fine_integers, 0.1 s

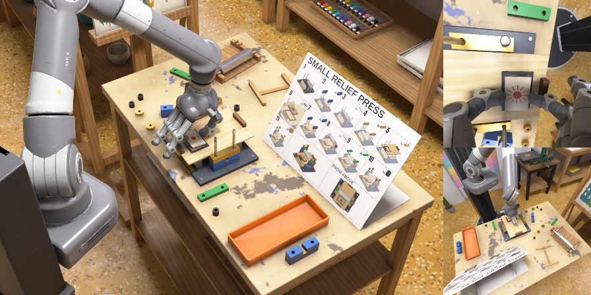R 515 -31 76, -15 6 -99, -91 38 16, 36, tips 0 -31 158, 30 101 174, 0 29 161, -30 105 172. Base. Camera -462 -835 1305, 57 41 -71, 58 -81 0
51518,-3069,7586,16917,-25363,-2056,3646,0,-3110,15803,3034,10080,17364,0,2866,16055,-3035,10489,17227,0,0,0

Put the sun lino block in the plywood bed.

51517,-3072,7600,16919,-25363,-2053,4028,0,-3363,15804,3034,10073,17370,0,3114,16055,-3034,10639,17189,-14,1,3
